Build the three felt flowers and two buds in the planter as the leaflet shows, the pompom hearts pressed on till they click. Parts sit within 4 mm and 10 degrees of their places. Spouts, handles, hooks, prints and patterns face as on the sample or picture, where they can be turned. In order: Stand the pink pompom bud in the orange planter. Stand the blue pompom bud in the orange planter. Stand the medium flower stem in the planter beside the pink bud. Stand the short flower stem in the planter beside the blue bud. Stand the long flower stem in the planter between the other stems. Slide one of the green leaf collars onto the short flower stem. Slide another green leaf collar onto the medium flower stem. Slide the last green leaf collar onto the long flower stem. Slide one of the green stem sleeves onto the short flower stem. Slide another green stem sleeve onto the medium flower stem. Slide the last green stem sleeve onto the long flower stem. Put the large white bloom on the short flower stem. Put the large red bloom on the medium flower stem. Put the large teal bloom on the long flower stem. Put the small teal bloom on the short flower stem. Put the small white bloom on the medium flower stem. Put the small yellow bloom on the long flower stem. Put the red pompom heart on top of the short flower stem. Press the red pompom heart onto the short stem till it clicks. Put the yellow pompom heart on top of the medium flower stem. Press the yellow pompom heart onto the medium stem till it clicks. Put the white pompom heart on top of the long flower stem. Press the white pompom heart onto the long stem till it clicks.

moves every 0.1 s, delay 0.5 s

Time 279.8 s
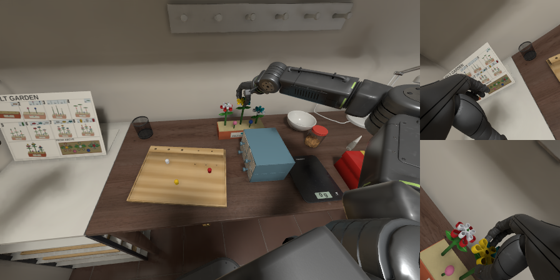C546 R537585400495598521475478594035t512515604i520562605m505563605r492535551l482533546e596543312 L385558296500600500535500406081t513510603i518411604m503410605r489410602l476412586e375533202 E479546

R507503508501503500500
hold
R501500500
Rt501504500i500498500
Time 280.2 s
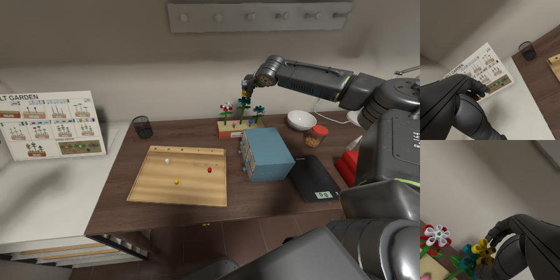C546 R542582407497597523488476596035t512515604i520562605m505563605r492535551l482533546e593541315 L385558296500600500535500406081t513510603i518411604m503410605r489410602l476412586e375533203 E479546

hold
hold
R497503498
R495507498500499500500
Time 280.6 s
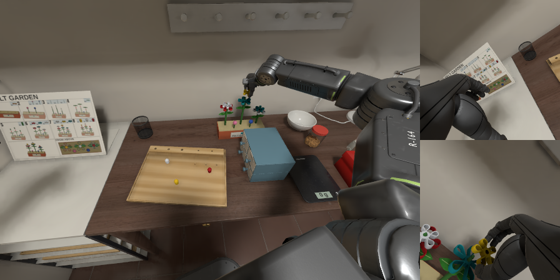C546 R543583409498597524491476597035t512515604i520562605m505563605r492535551l482533546e592542315 L385558296500600500535500406081t513510603i518411604m503410605r489410602l476412586e375533202 E479546

R495509498
R496509498
R498507498
R499506498
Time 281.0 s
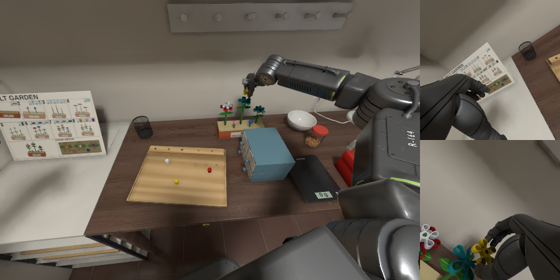C546 R543584409498597524491476597035t512516604i520563605m505563605r492535551l482533546e592542315 L385558296500600500535500406081t513510603i518411604m503410605r489410602l476412586e375533202 E479546

hold
R501503498
R501502498
R501502497
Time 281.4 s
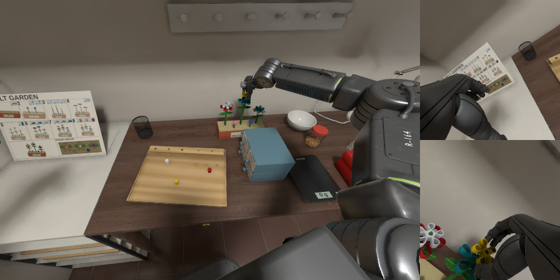C546 R542587409498597524490476596035t512516604i520563605m505563605r492535551l482533546e591543316 L385558296500600500535500406081t513510603i518411604m503410605r489410602l476412586e375533202 E479546

hold
R500501499
hold
R500500502
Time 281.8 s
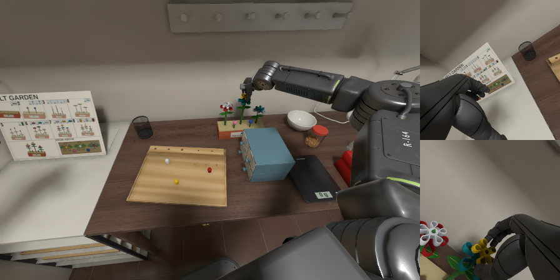C546 R542588409498597524490476596035t512516604i520563605m505563605r492535551l482533546e592543316 L385558296500600500535500406081t513510603i518411604m503410605r489410602l476412586e375533202 E479546

R500500502498500500500
R500500502494500499500
R500501502489500498500
R500501503485500498500
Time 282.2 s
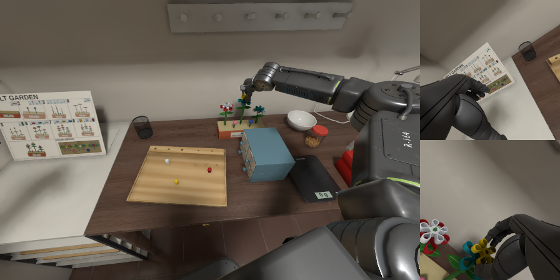C546 R542588409498597524490476596035t512516604i520563605m505563605r492535551l482533546e592544316 L385558296500600500535500406081t513510603i518411604m503410605r489410602l476412586e375533202 E479546

R499500502487500498500
hold
hold
hold
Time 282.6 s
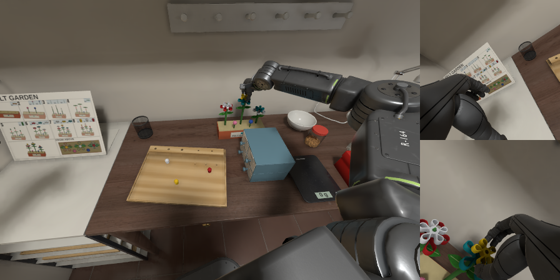C546 R542589409498598519490481598035t512516604i520563605m505563605r492535551l482533546e589543317 L385558296500600500535500406081t513510603i518411604m503410605r489410602l476412586e375533202 E479546

hold
hold
R501501499498500500500
R501502499496500500500
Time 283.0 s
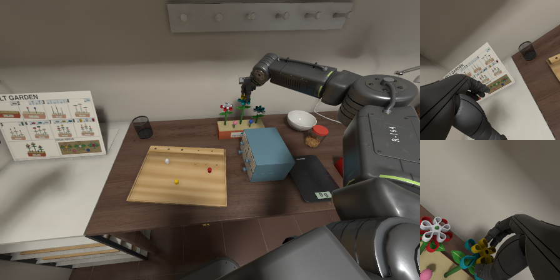C546 R541589410500600508489493599035t512516604i520563605m505563605r492535551l482533546e585542320 L385558296500600500535500407081t513510603i518411604m503410605r489410602l476412586e376533202 E479546

R501502499494500500500
R501502499494500500500
R500502499
R500502499e495496502
Re497497501
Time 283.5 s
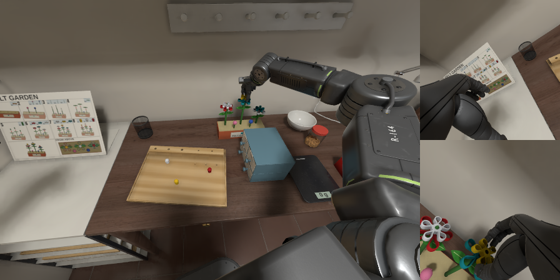C546 R542590410500600505490495599035t512516604i520562605m505563605r492535551l482533546e585542320 L385558296500600500535500406081t513510603i518411604m503410605r489410602l476412586e375533202 E479546

hold
hold
hold
Rt500503500i500498500
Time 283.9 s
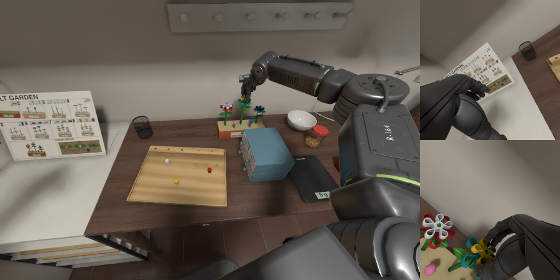C546 R542590410500600500490500599035t512516604i520562605m505563605r492535551l482533546e583542321 L385558296500600500535500407081t513510603i518411604m503410605r489410602l476412586e375533202 E479546

R501499499t500501500i500499500m500499500
Rt500499500i500501500m500501500
Rt500499500i500502500m500502500
Rt500498500i500503500m500503500
Rt500497500i500503500m500503500
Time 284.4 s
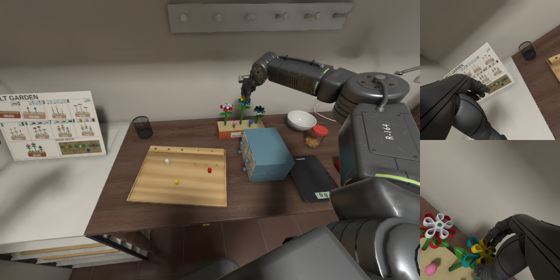C546 R542591410500600500490500599035t512516604i520562605m505563605r492535551l482533546e583541321 L385558296500600500535500406081t513510603i518411604m503410605r489410602l476412586e375533202 E479546

Rt500494500i500506500m500505500r500500501l500500501
Rr500500502
Rm500503500r500499503
Rl500500501
R500498499m500501500l500500501
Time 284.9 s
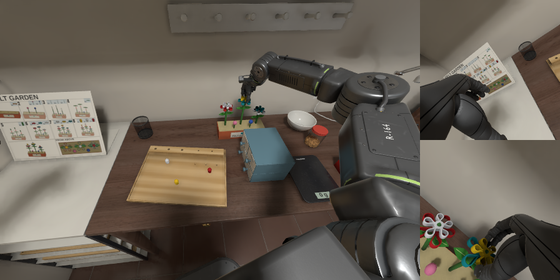C546 R542591410500600500490500599039t512514604i520565605m505565605r492535551l482533546e583541321 L385558296500600500535500406081t513510603i518411604m503410605r489410602l476412586e375533202 E479546

R500496499r500500501l500500501
R500492499r500500501l500500501
R500488499l500500501
R501486499
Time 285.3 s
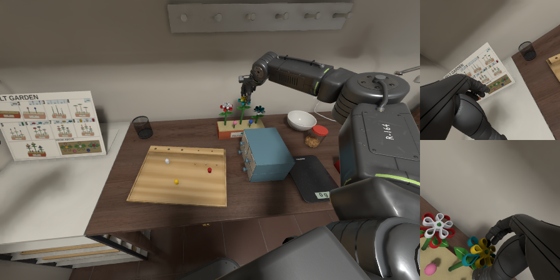C546 R542591410500600500490500599049t512508604i520570605m505570605r492534554l482533548e583541321 L385558296500600500535500406081t513510603i518411604m503410605r489410602l476412586e375533202 E479546

R501488499l501500501
hold
hold
hold
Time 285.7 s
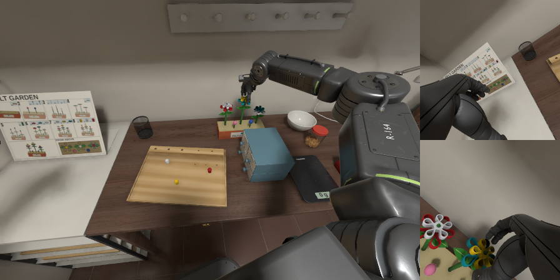C546 R542589410500600500490500599050t512508604i520570605m505570605r492534555l482533549e583541321 L385558296500600500535500406081t513510603i518411604m503410605r489410602l476412586e375533202 E479546

hold
hold
R500499499
hold
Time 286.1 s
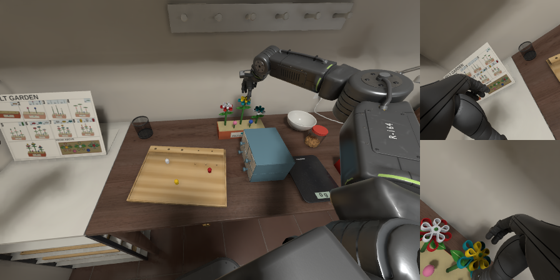C546 R542586410500600500490500599050t512508604i520570605m505570605r492534555l482533550e583540321 L385558296500600500535500406081t513510603i518411604m503410605r489410602l476412586e375533202 E479546

hold
R496494492500499500500t500505500i500495500m500495500
R492491484500498500500
R483495471500496500500t500505500i500495500m500495500
R476504459500493500500t500504500i500495500m500495500
R470515451500492500500t500504500i500495500m500495500
R468521446499492500500t500504500e516502490
R467525445499492501500
R467526445499493501500t501514497i499493498m500494498r500500498l500500499
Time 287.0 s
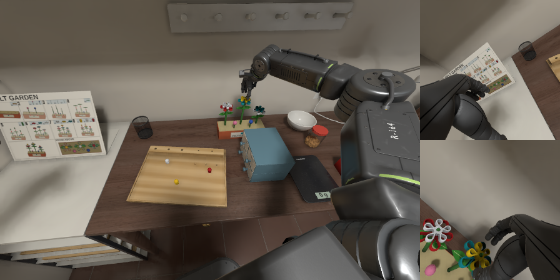C546 R540585407500600501488500599042t512512604i520566605m505566605r492534555l482533550e585539319 L385558296500600500535500406081t513510603i518411604m503410605r489410602l476412586e375533202 E479546

R467527445499493501500t500502500i500499500m500499500r499500500l500500501
R467527445499493500500t500499500i500501500r500500501l500500501
R467528445499492500500t500494501m500503501r500500501
R467529445499492500500
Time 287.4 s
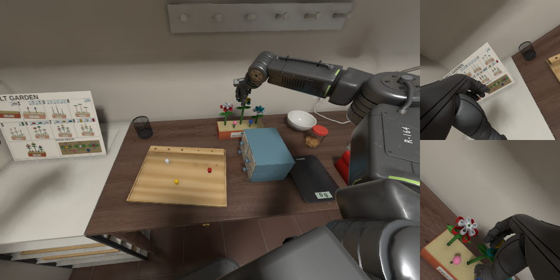C546 R531589392501600501481499598032t512516605i520561605m505561605r492534555l482533550e591540316 L385558296500600500535500406081t513510603i518411604m503410605r489410602l476412586e375533203 E479546

R467530445500492501500e491507507
R468531446500493501500
R470533448499492501500
R471536452499491500500
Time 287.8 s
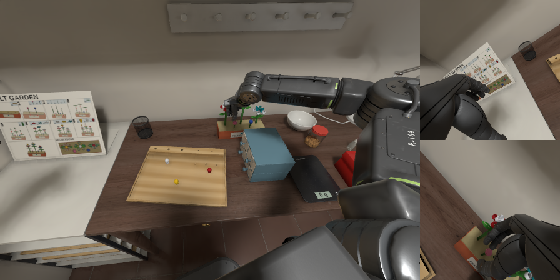C546 R520598375500600501473499596027t513520604i520559605m505559605r492534555l482533550e592542315 L385558296500600500535500406081t513510603i518411604m503410605r489410602l476412586e375533203 E479546

R476540458499492500500
R480543466500494500500
R486542476500496501500e483522509
R492539484500497501500e485518507
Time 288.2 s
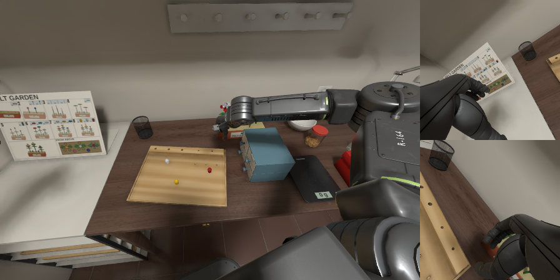C546 R508609356500600501464499593030t513518604i520560605m505561605r492534556l482533550e589545318 L385558296500600500535500407081t513510603i518411604m503410605r489410602l476412586e375533203 E479546

R496531491e490516504
R499523495500498500500e495513502
R500513498e497508501
R501506500500499500500e497502501
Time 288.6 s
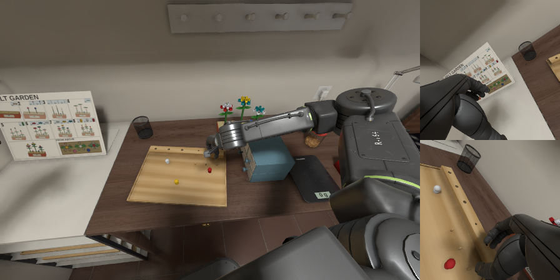C546 R502621345501600501458500591030t513518604i520560605m505561605r492534556l482533550e583552322 L385558296500600500535500407081t513510603i518411604m503410605r489410602l476412586e376533203 E479546

R501502500e500501500
hold
hold
hold
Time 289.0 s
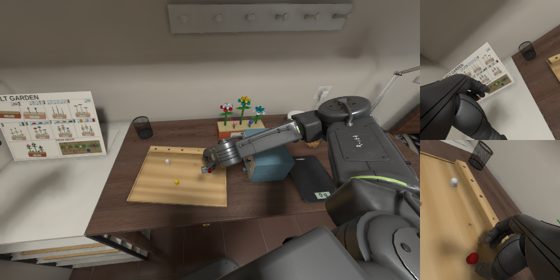C546 R500631342500600500455500589030t513518604i520560605m505561605r492534556l482533550e580557323 L385558296500600500535500406081t513510603i518411604m503410605r489410602l476412586e376533203 E479546

hold
R500508500
R500516500
R500521500
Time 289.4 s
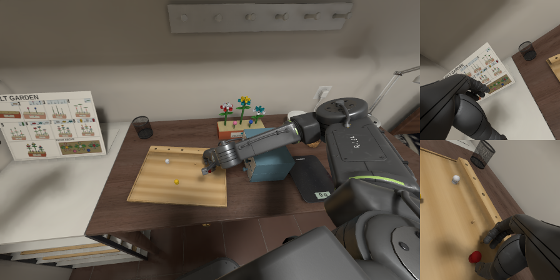C546 R500632342500600500455500589030t513518604i520560605m505561605r492534556l482533550e580557323 L385558296500600500535500406081t513510603i518411604m503410605r489410602l476412586e376533203 E479546

R500520500
R501517499
R501512500
R501507499
hold
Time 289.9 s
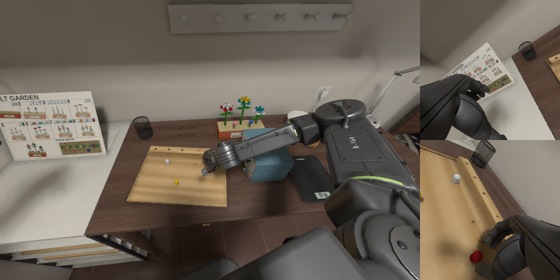C546 R500635343500600500455500589030t513518604i520560605m505561605r492534556l482533550e579559323 L385558296500600500535500406081t513510603i518411604m503410605r489410602l476412586e376533203 E479546

hold
hold
Rt500503500i500499500m500498500
Rt500505500i500496500m500496500
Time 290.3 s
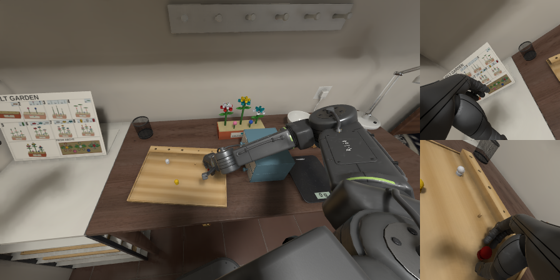C546 R500640343500600500455500589030t513518604i520560605m505561605r492534556l482533550e578562323 L385558296500600500535500406081t513510603i518411604m503410605r489410602l476412586e376533202 E479546

R500501500m500496500
Rt500504500i500496500m500496500
Rt500504500i500496500m500496500
R501500499i500496500m500496500
R501499499t500503500i500496500m500496500e499498501
Rt500504500i500496500m500496500e499498501
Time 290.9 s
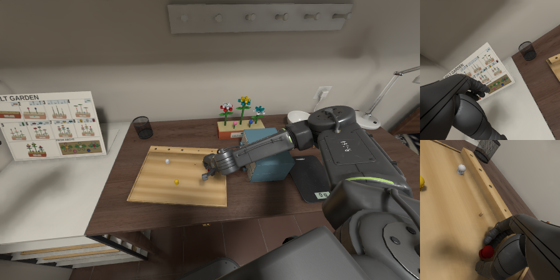C546 R500641343500600500455500589024t513521604i520558605m505558605r492534556l482533550e578563323 L385558296500600500535500406081t513510603i518411604m503410605r489410602l476412586e376533203 E479546

Ri500496500m500495500
Rt499504500i500496500m500495500
Rt499500500i500499500m500499500
Rt500506498i500499499m500499498r500500499l500500499
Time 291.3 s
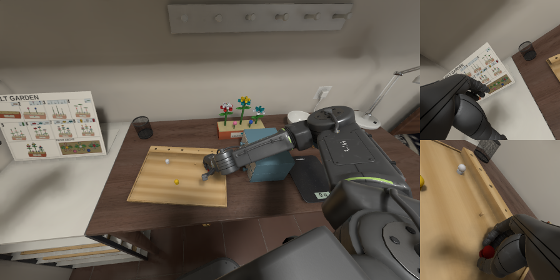C546 R500641343500600500455500589016t513525604i520553605m505553605r492534556l482533550e578563323 L385558296500600500535500406081t513510603i518411604m503410605r489410602l476412586e376533203 E479546

Rt501509497i499498499m500498498r500500497l500500498
Rm500497498
Ri499496499m500495499l501500498
Rr500500498l501500498
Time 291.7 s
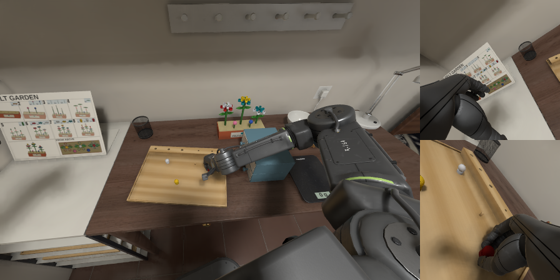C546 R500641343500600500455500589011t512526605i520550605m505550606r492534556l482533550e578562323 L385558296500600500535500406081t513510603i518411604m503410605r489410602l476412586e376533203 E479546

Rr500500498
Rr500500498l500500498
hold
Rm499497498r500500498l501499499
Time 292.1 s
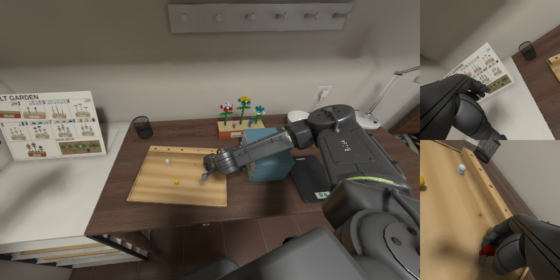C546 R500641343500600500455500589009t513529604i520550605m506551605r492534553l482533548e578562323 L385558296500600500535500406081t513510603i518411604m503410605r489410602l476412586e376533203 E479546

hold
hold
Rm500497499
hold
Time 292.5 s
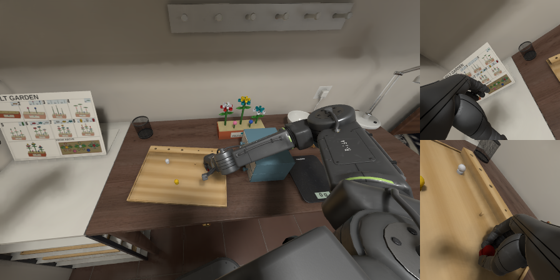C546 R500641343500600500455500589009t513528604i520550605m506550606r492534551l482533546e578562323 L385558296500600500535500406081t513510603i518411604m503410605r489410602l476412586e376533203 E479546

Rl501500501
hold
hold
hold
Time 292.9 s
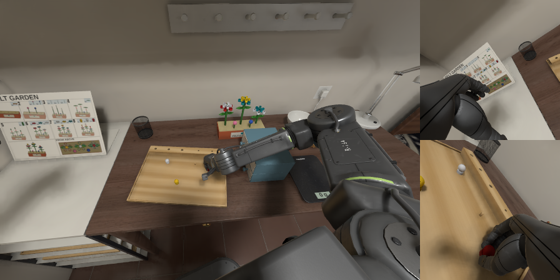C546 R500641343500600500455500589009t513528604i520550605m505550605r492534550l483532545e578562323 L385558296500600500535500406081t513510603i518411604m503410605r489410602l476412586e376533203 E479546

hold
R501493499
R503485500
R509473504500501500500
R518465509500502500500e521478492
R529458516500504500500e528473487
R537455521500506500500e535472482
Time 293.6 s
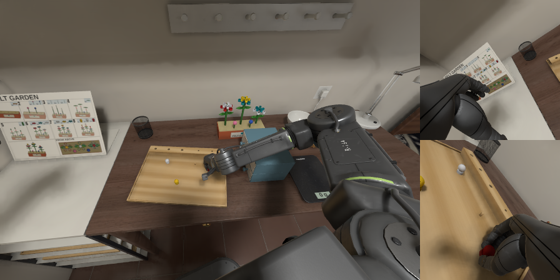C546 R500640343500600500455500589009t513528604i520550605m505550605r492534550l483532546e578562323 L385558296500600500535500406081t513510603i518411604m503410605r489410602l476412586e376533203 E479546

R543455526500507500500e538476476
R546456528500507500500e537479473
R547458532500506500500
R546461535500506500500
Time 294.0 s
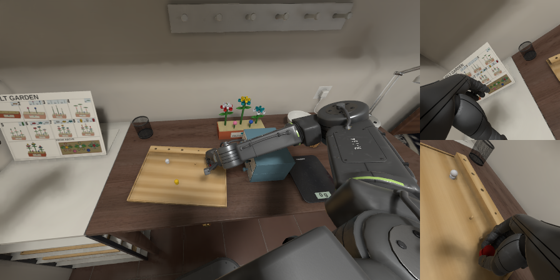C546 R504631345500600500456500590009t513528604i520550605m505550605r492534550l483532546e584556321 L385558296500600500535500406081t513510603i518411604m503410605r489410602l476412586e376533202 E479546

R544462540500506500500
R543464543500506500500
R542467545500506500500
R541468547500507500500
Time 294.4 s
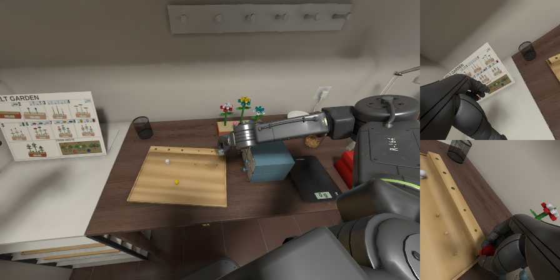C546 R517621353500600500463500593009t513528604i520550605m505550605r492534550l483532546e595552312 L384562295500600500535500406081t513510603i518411604m503410605r489410602l476412586e374537202 E479546

R540470549500507500500
R539471550501507500500
R538472551501506499500e491491508
R538473552501506499500e487489511
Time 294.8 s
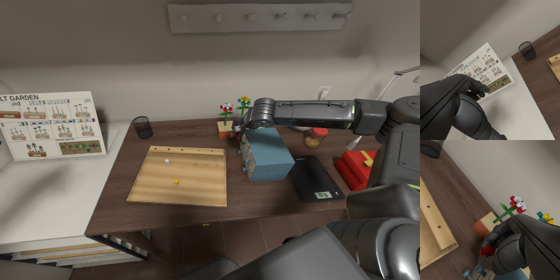C546 R536604368500600500470500595009t513528604i520550605m505550605r492534550l483532546e606546305 L388558293500600500536500407081t513510603i518411604m503410605r489410602l476412586e379533200 E479546

R538475553501507499500e481489517
R537478554501508500500e477492520
R536487552501508500500e475496520
R533499548501508500500e472501522
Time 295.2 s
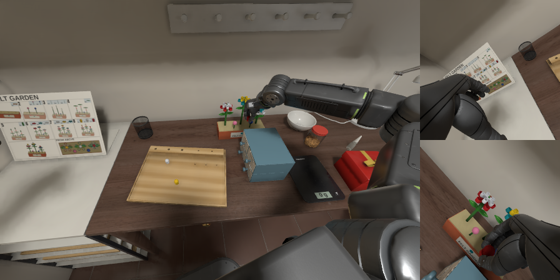C546 R546595386500600500477500597009t513528604i520550605m505550605r492534550l483532546e602544307 L385558296500600500535500406081t513510603i518411604m503410605r489410602l476412586e375533203 E479546

R526514537501506499500
R517524525501505499500
R509527513
R504522505
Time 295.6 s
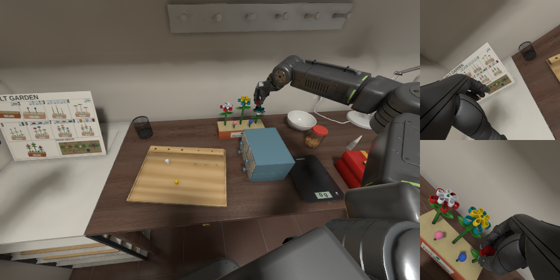C546 R557589401499600499484501599009t513528604i520550605m505550605r492534550l483532546e596541312 L385558296500600500535500407081t513510603i518411604m503410605r489410602l476412586e375533203 E479546

R501514501
hold
hold
hold
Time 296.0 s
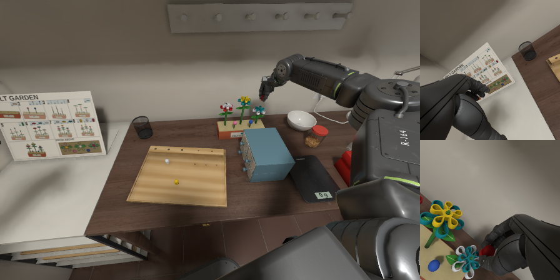C546 R564595411499600500490500599009t513528604i520550605m505550605r492534550l483532546e590544317 L385558296500600500535500407081t513510603i518411604m503410605r489410602l476412586e375533202 E479546

hold
R498504498
R497509498
R496511498
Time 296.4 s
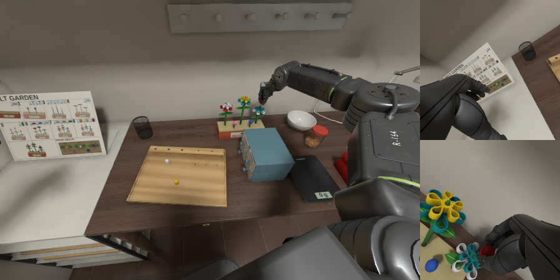C546 R564598412500600500490500600009t513528604i520550605m505550605r492534550l483532546e589545318 L385558296500600500535500406081t513510603i518411604m503410605r489410602l476412586e375533202 E479546

R497510499
R499508499
R500507499
hold
hold
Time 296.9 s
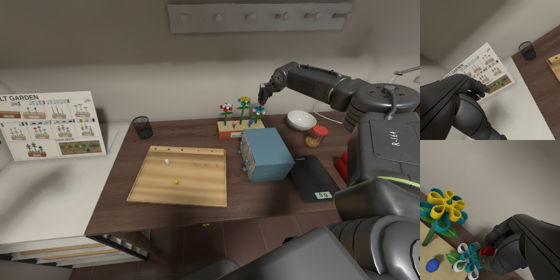C546 R563600412500600500490500600009t513528604i520550605m505550605r492534550l483532546e589546318 L385558296500600500535500406081t513510603i518411604m503410605r489410602l476412586e375533202 E479546

hold
hold
Rt500504499i500498499m500498499
Rt500499500i500499500m500499500
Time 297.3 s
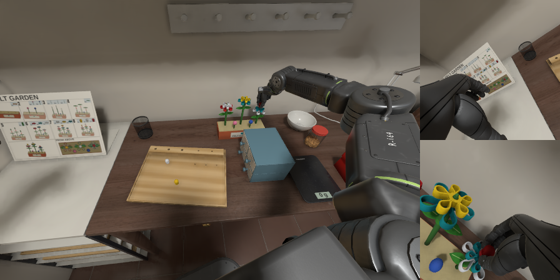C546 R563603412500600500490500600009t513528604i520550605m505550605r492534550l483532546e589547318 L385558296500600500535500406081t513510603i518411604m503410605r489410602l476412586e375533202 E479546

Ri500501500m500501500
Rt500499500i500502500m500502500
Rt500498500i500503500m500503500
Rt500497500i500503500m500503500
Rt500494500i500506500m500506500r500500502l500500501
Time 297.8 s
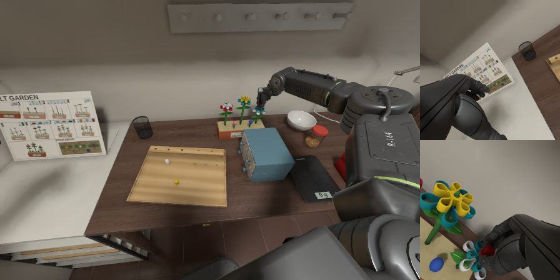C546 R563603412500600500490500600010t513528604i520550605m505550605r492534550l483532546e589547318 L385558296500600500535500406081t513510603i518411604m503410605r489410602l476412586e375533202 E479546

Rl500500503
Ri500504500m500504500
Rr500500502l500500502
hold
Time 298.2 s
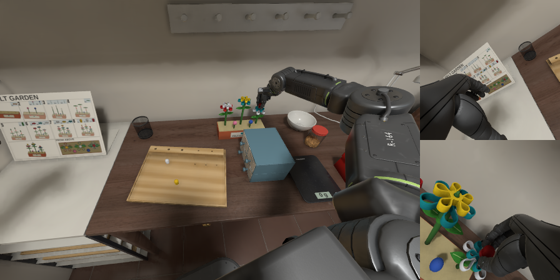C546 R563603412500600500490500600015t513525604i520553605m505553605r492534550l483532546e589547318 L385558296500600500535500406081t513510603i518411604m503410605r489410602l476412586e375533202 E479546

Rr500500502l500500501
hold
R500498498r500500502
R500494498
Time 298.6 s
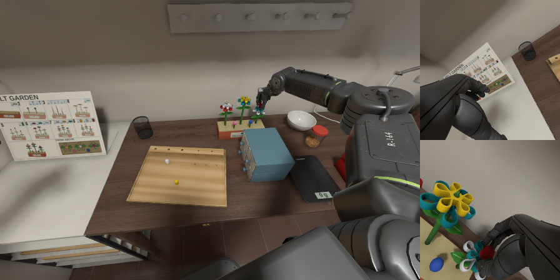C546 R563603412500600500490500600025t513521604i520558605m505559605r492533554l483532549e589547318 L385558296500600500535500406081t513510603i518411604m503410605r489410602l476412586e375533202 E479546

R500488499
R500483499
R500481499
R500484498
hold
R500495499
hold
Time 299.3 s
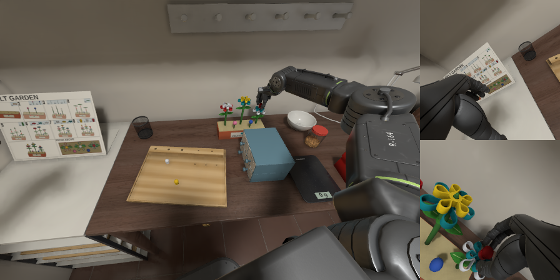C546 R563601412500600500490500600025t512521604i520558605m505559605r492533555l483532550e589546318 L385558296500600500535500406081t513510603i518411604m503410605r489410602l476412586e375533202 E479546

hold
hold
Rt500502500i500498500m500497500
Rt500504500i500496500m500495500
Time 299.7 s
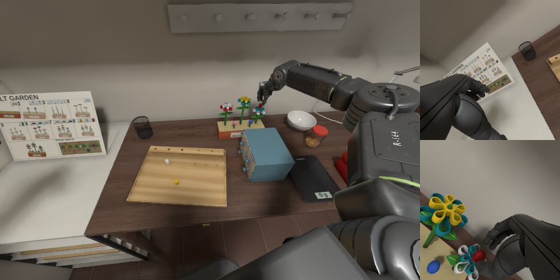C546 R563597412500600500490500600025t512521604i520558605m505559605r492533555l483532550e589545318 L385558296500600500535500406081t513510603i518411604m503410605r489410602l476412586e375533202 E479546

Rt500504500i500496500m500495500
R501500499t500504500i500495500m500495500
Rt500503500i500495500m500495500
Rt500503500i500495500m500495500
Rt500504500i500495500m500496500
